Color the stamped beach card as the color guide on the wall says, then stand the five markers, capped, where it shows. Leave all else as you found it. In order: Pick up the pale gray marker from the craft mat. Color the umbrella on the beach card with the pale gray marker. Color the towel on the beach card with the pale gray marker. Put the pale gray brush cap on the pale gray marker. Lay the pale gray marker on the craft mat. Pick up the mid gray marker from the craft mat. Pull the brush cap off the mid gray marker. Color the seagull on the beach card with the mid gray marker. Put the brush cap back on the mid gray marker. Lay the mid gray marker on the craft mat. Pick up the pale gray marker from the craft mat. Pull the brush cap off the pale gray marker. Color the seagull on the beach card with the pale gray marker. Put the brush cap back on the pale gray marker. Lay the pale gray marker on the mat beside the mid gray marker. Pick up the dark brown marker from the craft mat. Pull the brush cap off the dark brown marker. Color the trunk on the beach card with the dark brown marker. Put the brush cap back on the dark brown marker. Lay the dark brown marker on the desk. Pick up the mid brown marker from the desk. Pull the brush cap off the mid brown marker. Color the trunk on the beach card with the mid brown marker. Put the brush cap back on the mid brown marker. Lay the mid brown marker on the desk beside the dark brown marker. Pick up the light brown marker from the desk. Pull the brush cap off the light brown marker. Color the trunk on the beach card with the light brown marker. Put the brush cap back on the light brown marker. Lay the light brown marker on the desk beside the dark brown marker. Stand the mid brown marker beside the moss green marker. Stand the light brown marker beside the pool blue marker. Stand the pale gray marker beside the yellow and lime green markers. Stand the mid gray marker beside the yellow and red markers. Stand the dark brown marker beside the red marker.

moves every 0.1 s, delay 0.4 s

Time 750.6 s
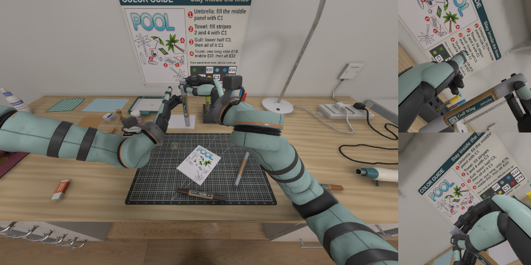C544 R492536329407501536536499593007t512527604i520547605m505548605e572590277 L492552334592468522521492403000t554420567i519443583m504441587e404524277 E500523

hold
L501498498
hold
L501498499
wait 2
R501500498501499498500
R501503498502497495500
R503507497503494491500
R504511496505492487500
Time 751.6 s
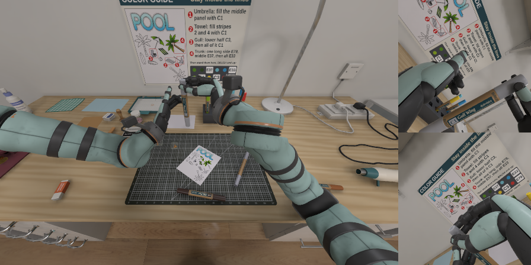C544 R492536329407501536536499593007t512527604i520547605m505548605e572590277 L492552334592468522521492403000t554420567i519443583m504441587e404524277 E500523

R504516494507489482500e535481498
R505520493508487478500
R507522493508485476500
R508523493508484475500
R509524493508484474500
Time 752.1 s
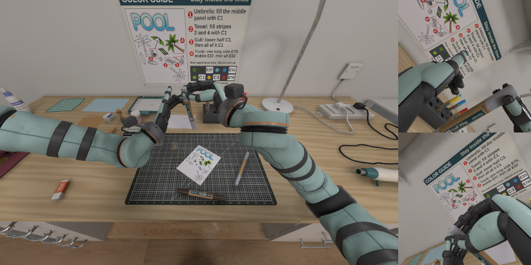C544 R492541327405515527526488596007t512527604i520547605m505548605e580587277 L492552334592468522521492403000t554420567i519443583m504441587e404524277 E500523

R510525493508484474500
R511526493508483474500
R513527493508483474500
R516528493508484475500
R519529493508484475500
